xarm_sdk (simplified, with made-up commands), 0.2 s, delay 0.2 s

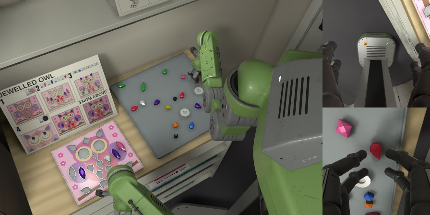R 148 -686 38, 0 0 -100, -78 -63 0, 30, tips 18 -23 147, 18 23 147, -18 23 146, -18 -23 146. L 389 6 135, 0 0 -100, 0 -100 0, 126, tips 18 74 147, 18 -74 147, -18 -74 147, -18 74 147. Base. Camera 291 284 1224, 2 -54 -84, -99 -11 5
right.set_servo_cartesian([148.5, -685.6, 38.0, -179.9, 0.1, -51.1])
right.set_gripper_position(203)
right.move_thumb(18.3, -23.0, 146.7)
right.move_index(18.4, 23.0, 146.8)
right.move_middle(-18.4, 23.0, 146.5)
right.move_ring(-18.4, -23.1, 146.4)
left.set_servo_cartesian([388.6, 5.8, 135.3, -179.9, 0.1, 0.0])
left.set_gripper_position(850)
left.move_thumb(18.4, 74.0, 146.6)
left.move_index(18.4, -74.1, 146.5)
left.move_middle(-18.4, -74.1, 146.5)
left.move_ring(-18.4, 74.1, 146.5)
base.move(0.0, 0.0, 0.0)

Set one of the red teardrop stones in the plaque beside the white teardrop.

right.set_servo_cartesian([149.3, -686.1, 28.7, -180.0, 0.1, -51.9])
right.set_gripper_position(204)
right.move_thumb(18.3, -23.6, 146.7)
right.move_index(18.4, 23.1, 146.7)
right.move_middle(-18.4, 22.9, 146.6)
right.move_ring(-18.4, -22.4, 146.4)
left.set_servo_cartesian([388.5, 5.7, 135.3, -180.0, 0.1, 0.0])
base.move(0.0, 0.1, 0.0)
